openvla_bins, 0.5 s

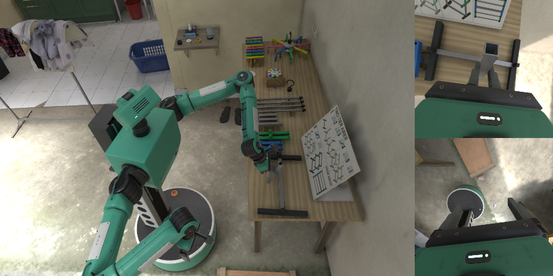R -57 412 1098, 11 65 75, -31 74 -60, 110. L 325 163 1388, 62 57 54, -11 75 -65, 19. Base. Camera 1340, -11 -65 -75

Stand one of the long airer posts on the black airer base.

128 128 128 128 128 128 255 123 181 70 124 170 93 0 128 128 128
